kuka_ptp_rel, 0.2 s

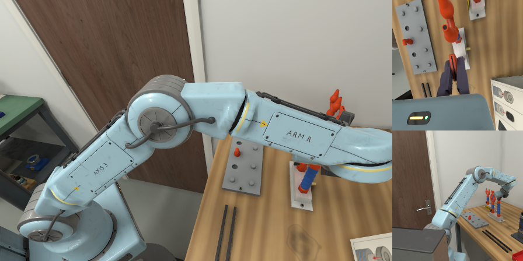R joints 26 49 -19 66 -103 -80 -76, 666 -299 193, 46 37 -81, 63 -78 0, 9. Torso joints 586. Camera 263 -406 633, 35 64 -69, 81 -57 -12

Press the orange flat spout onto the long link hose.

PTP_REL {A1 -0.08, A2 0.24, A3 0.00, A4 0.10, A5 0.06, A6 0.31, A7 -0.30}
GRIP(0.0)
